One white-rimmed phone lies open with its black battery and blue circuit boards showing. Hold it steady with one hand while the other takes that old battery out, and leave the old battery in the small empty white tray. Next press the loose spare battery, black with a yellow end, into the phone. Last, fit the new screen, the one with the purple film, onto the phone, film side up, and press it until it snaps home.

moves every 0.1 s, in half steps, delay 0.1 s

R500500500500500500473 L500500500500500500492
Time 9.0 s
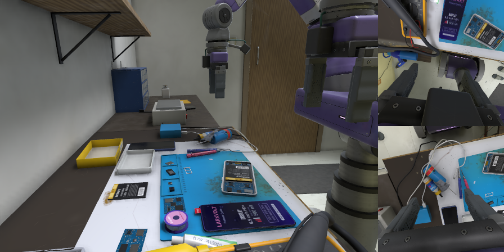C516 R522530440500600500508500400094e575427468 L555523340500600500492500600094e614418345

R502502494501510496500 L492506511500502503500
R507506483500526490500 L479516529499506509500
R513512472499540484500 L463530550499510514500
R516516465497550480500 L452538569500512520500
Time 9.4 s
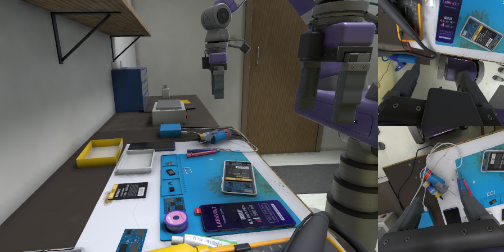C516 R523531437507600500490500400067e573428465 L551526346494600500496500600086e611418345

R517516460494556478500 L445544579501514523500
R518514459492560477500 L442544584500514524500
R516514457489560477500 L440546585501514526500
R515514456487558481500 L440544585502514524500
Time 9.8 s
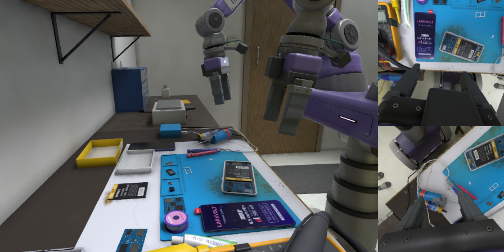C516 R527535428521597488449500414067e568433461 L538536364477597501507500600086e598421350

R512514457486558482500 L447542580504514522500
R512514457485556484500 L453538572503514520500
R512514457481556486500 L462530559503510517500
R510514455479558487500 L471520543502508514500
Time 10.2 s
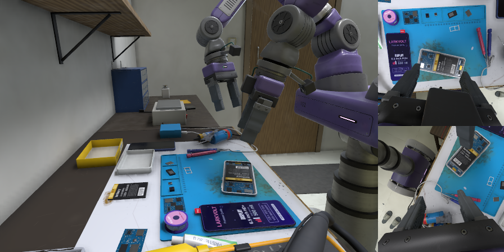C516 R530538418523592467418500443067e566435463 L528544379464593506516500599086e585424370

R507512456478558489500 L478510526500506510500
R507512456478558494500
R507512453476558495500
R505510456475558497500
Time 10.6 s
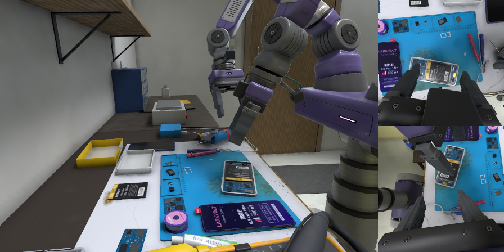C516 R531541408509583445401500484067e566436469 L525546383460591508519500598086e583425380

R503510462478554499500
R502510470482546501500
R501506478488530503500 L500500500
hold
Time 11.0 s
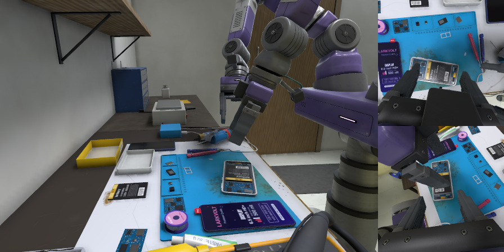C516 R532543401489575435402500517067e563442483 L525546383460591507519500598086e583425380

R498498499499502502500
hold
hold
R500506500 L500504500
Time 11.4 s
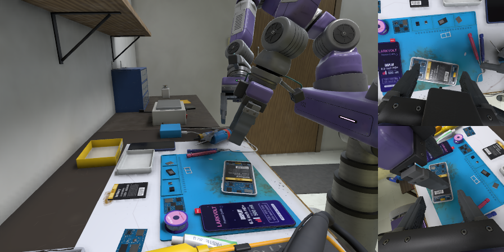C516 R532543401488575435402500518067e563443484 L525546383460591507519500598086e583425380

R500518500e499520504 L500518500e499518504
R500534500e500536503 L500534500e500536503
R500544500e500544500 L500544500e500544503
R501542498e500542500 L500542500e499542502
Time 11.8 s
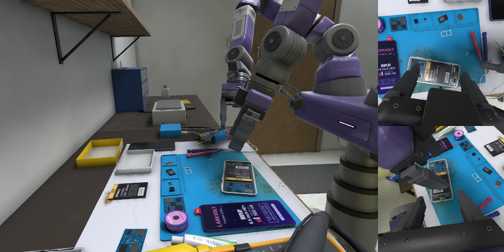C516 R532549401488575435402500518067e562450484 L525552383460591507519500598086e583432382

R501534498e503534500 L500534500e504536495
R500518500e504518498 L500518500e505520494
Re503502500 Le502504497
R500498500
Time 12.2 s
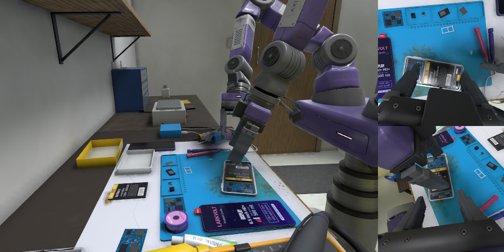C516 R532554401488575435402500518067e563454484 L525556383460591507519500598086e583436381

hold
hold
R499518484 L502522501
R495534469 L502544501
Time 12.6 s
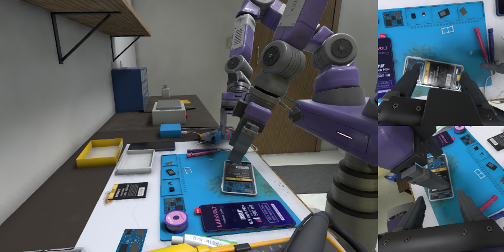C516 R532555400488575435402500518067e561456484 L525558383460591508519500598086e582438383

R491542461 L502548501
R493542462 L500542500
R497538470 L501532498
R497534483 L500522500
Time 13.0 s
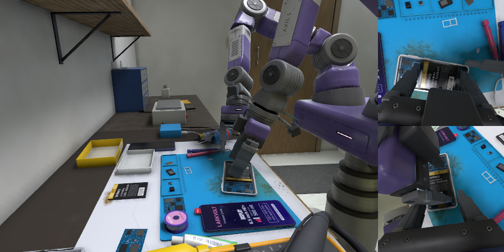C516 R531564392488575435402500518067e555466480 L526567383460591508519500598086e575445392

R499528494 L500512500
R500520500
R500510500
hold
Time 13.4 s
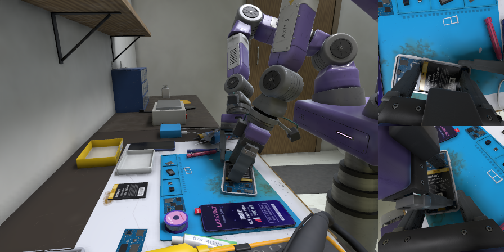C516 R530567391488574434402500518067e553471481 L525568383460591508519500598086e574446393

hold
L501502498500500500460
L501502498500500500460
L501502498500500500460
hold
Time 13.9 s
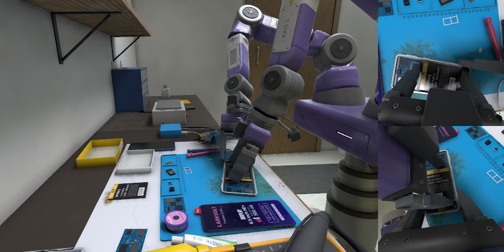C516 R530567391488574434402500518067e553471481 L526568383459591508519500598080e574446393

L500504500498500499490
L500504500498500499490
L500500500501500498490
L500496500
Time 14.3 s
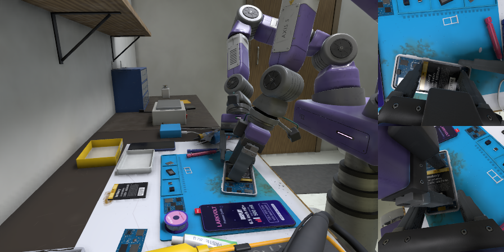C516 R530567391488574434402500518067e553471481 L526568383460591508519500598079e575446393

L500488497
L498478493500500500500
L497476488
L497472488
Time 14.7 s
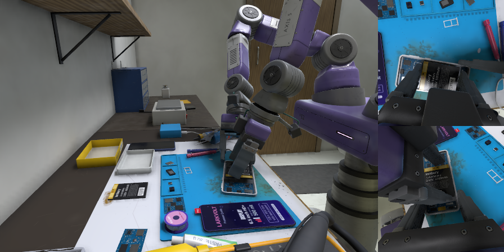C516 R530567391488574434402500518067e553471481 L525565381460591508519500598079e577443389

L498476489
L498482493
L497490498
L498496499
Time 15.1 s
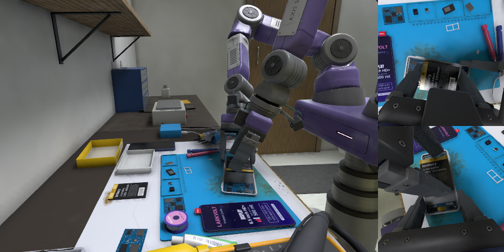C516 R530567391488574434402500518067e553471481 L525561380460591508519500598079e580439383

hold
hold
hold
R500484507500502500527
R500458517
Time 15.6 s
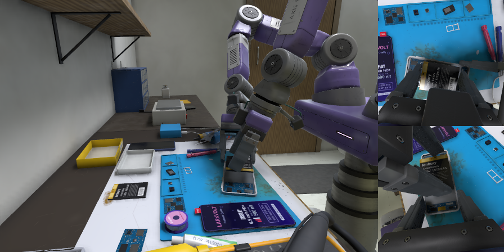C516 R530566392488574434402500519067e554470481 L525561380460591508519500598079e580439383

R501444543500500500500
R503448571 L499496502
R501456587 L487482508
R502460588 L471468513500498500500
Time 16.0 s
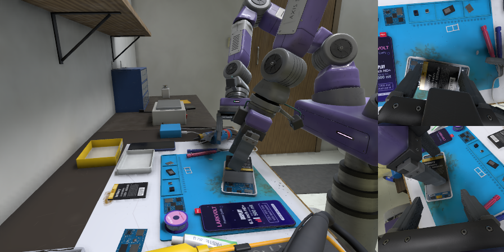C516 R530555405487574434402500519094e563456487 L524559381460591508519500598079e581438381

R503464581 L448468514500496500500
R503468574 L430476518500494500500
R500472574 L415484525500490500500
R500472582 L407494536502488501500
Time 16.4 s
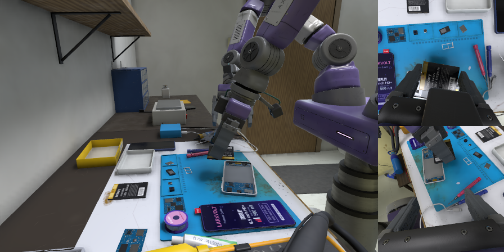C516 R531548422487574434402500519094e573446494 L510554384460591505514500599079e578442365

R501472577 L400498539502488501500
R502478561 L397500536500488500500
R500486537 L395500535500488500500
R500496517 L396500538500488503500
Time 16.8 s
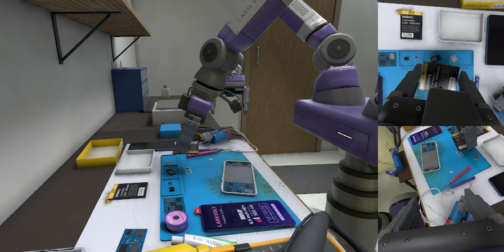C516 R531543435487574434402500519094e581441497 L488554392460592502505500600079e567455367

R499500504 L397500536500488503500
L401500534499488502500
L410508531499490502500
L426524527500494503500
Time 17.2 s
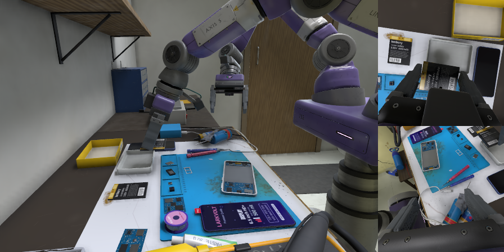C516 R531543436488574434402500519094e581441497 L467554399460592498496500600079e557474377

L442538522500496503500
L462542515
L481536509
L492520504499500502500
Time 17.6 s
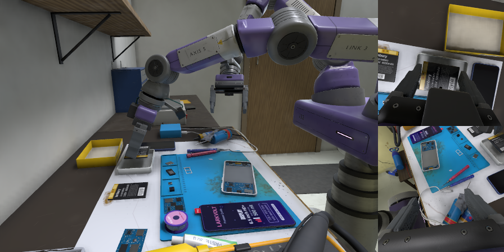C516 R531543436488574434402500519094e581441497 L458562402460592498494499600079e553493385

hold
hold
hold
L500502500
L499506502
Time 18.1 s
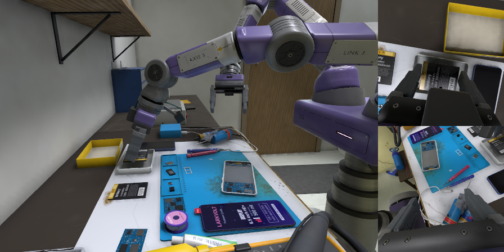C516 R531543436488574434402500519094e581441497 L458563402459591498493500600079e553494386

L499510502
L500512503
L499510502
L500510500
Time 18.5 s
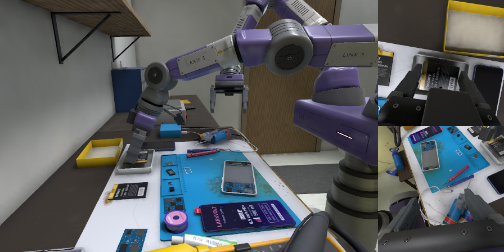C516 R531543436488574434402500519094e581441497 L458566403459591498493500600079e553497387

L500510500
L500510500
L500510500
L500510500
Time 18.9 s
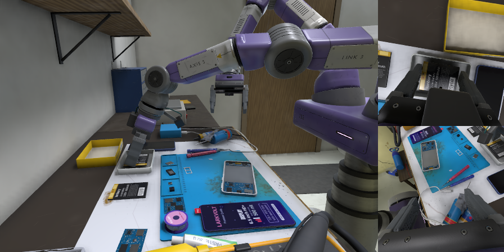C516 R531543436488574434402500519094e581441497 L458568403460591498493500600079e553498387

L500510500
L500510500500500500510
L500500500500500500507
hold
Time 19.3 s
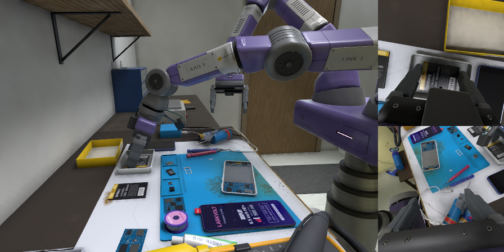C516 R531543436488574434402500519094e581441497 L458569402459591497493500600079e553499387

hold
hold
hold
hold
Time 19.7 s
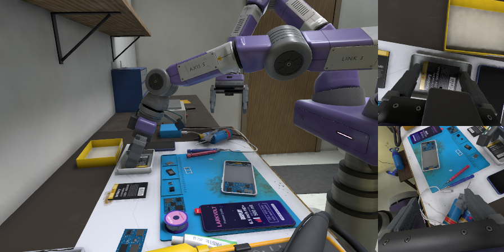C516 R531543436488574434402500519094e581441497 L458569402459591497493500600086e553499387

L500470500
L501442496500500500489
L504428468501500498500
L505436435501500496500
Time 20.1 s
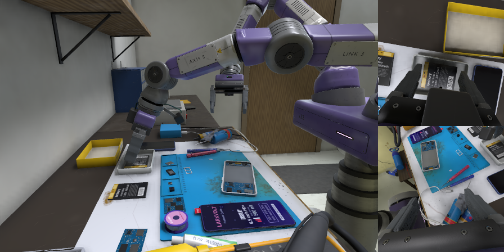C516 R531543436488574434402500519094e581441497 L458561402459591498494500600075e553490384

L506460403500498493500
L510488388500498493500
L511504387500500493500
L508510397500500493500
